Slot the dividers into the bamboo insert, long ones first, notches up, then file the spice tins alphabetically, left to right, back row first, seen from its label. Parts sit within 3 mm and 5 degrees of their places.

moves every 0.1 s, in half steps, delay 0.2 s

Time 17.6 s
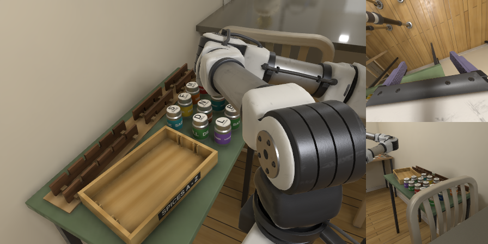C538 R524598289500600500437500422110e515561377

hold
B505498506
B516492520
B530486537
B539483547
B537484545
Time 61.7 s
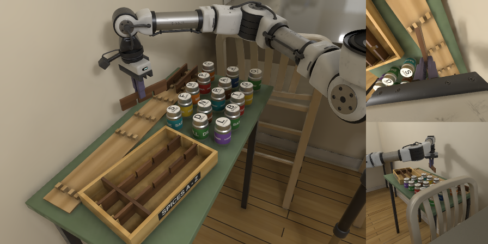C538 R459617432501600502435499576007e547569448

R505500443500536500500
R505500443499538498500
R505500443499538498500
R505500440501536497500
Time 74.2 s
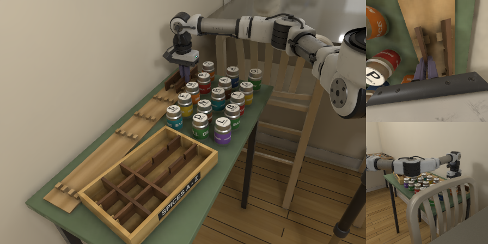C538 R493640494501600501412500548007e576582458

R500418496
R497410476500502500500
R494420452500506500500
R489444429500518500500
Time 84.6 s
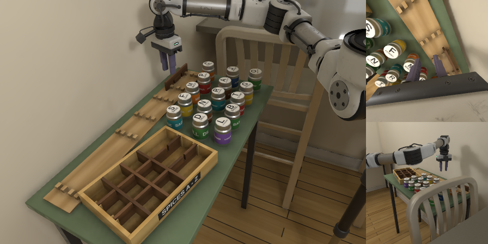C538 R480615471501600500431501573032e569569456

R506502586503466501500
R506504586500472500500
R506508574500482500500
R505514558
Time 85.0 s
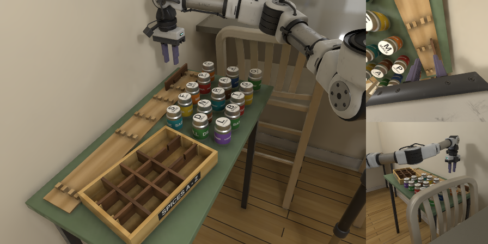C538 R481615489501600501415500553032e565569455

R502516537
R500514519500498500500
R499508506
hold
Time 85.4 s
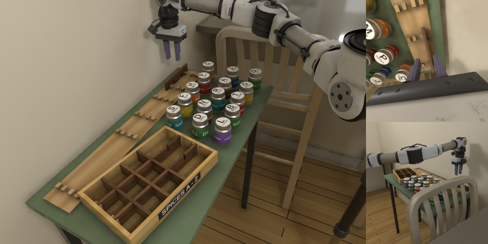C538 R482618500501600501412500548032e559570453

hold
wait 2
R500510500
R500524500
R500546500
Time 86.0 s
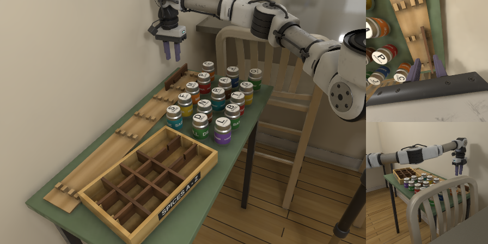C538 R482619500501600500412501547032e559570453

R498562501
R499566503503502501500
R498562501
R500550500500500500500
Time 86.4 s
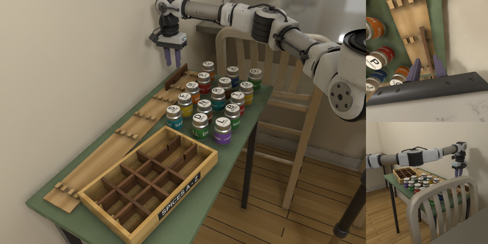C538 R482627500501600500412501547032e559574454

R500540500500500500468
R500526500500500500500
R500516500
hold
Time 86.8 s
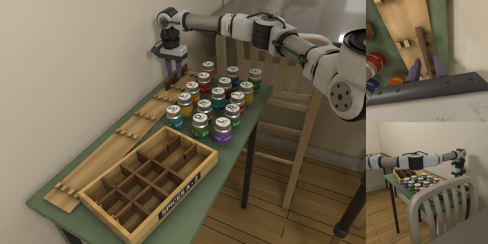C538 R482638500501600501412500548032e560580454

R500502500
hold
hold
R500486500
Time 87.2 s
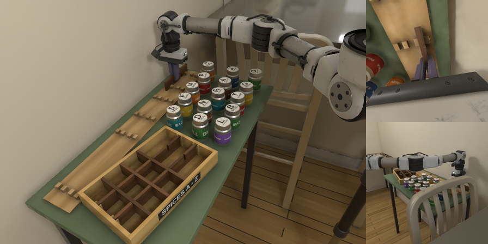C538 R482640500501600501412500548007e560581454

R500468500
R500440500
R500420496
R500412474500502500500
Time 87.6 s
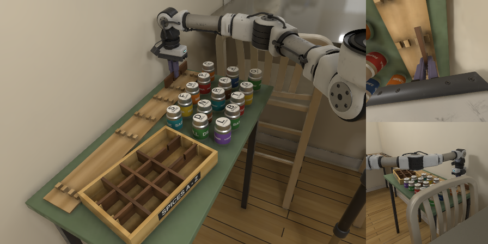C538 R482636500501600501412500548007e560579454

R502422450500506500500e529470505
R502446431500518500500
R503470421500530500500
R502490419499536498500
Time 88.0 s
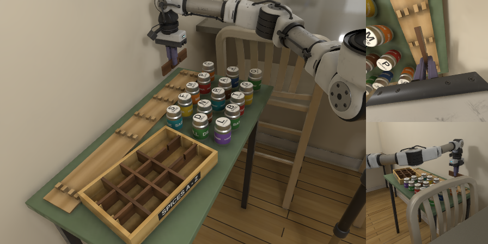C538 R482619493500600502414499551007e563572455

R501498422499538498500
R500500425500538500500
R501500426502538499500
R502500428500538500500
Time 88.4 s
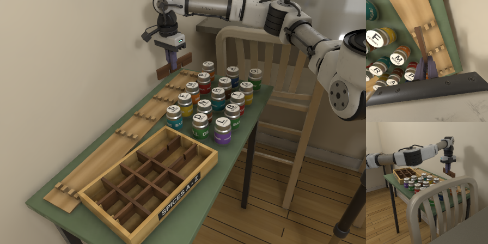C538 R482617477501600502430500571007e569570456

R501500426500538500500
R501500426500538500500
R501500426499538498500
R501500426499538498500
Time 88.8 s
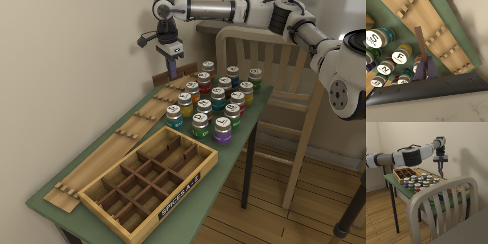C538 R483617461502600502452499588007e572569456

R501500426500538500500
R502500428500538500500
R502500428499540498500
R501500426499538498500
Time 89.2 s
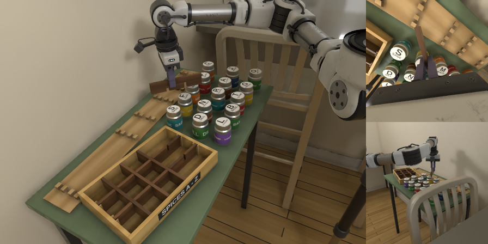C538 R483617446503600502477499597007e572568456

R499500426500538500500
R501500426500538500500e481498495
R501500426499538498500e478498495
R501500426499538498500e474492492
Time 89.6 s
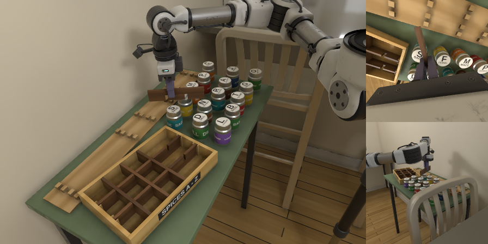C538 R484617430503600501505499600007e569567456

R501500426499538498500e474492492
R501500426500538500500
R501500426500538500500
R500500425499538498500
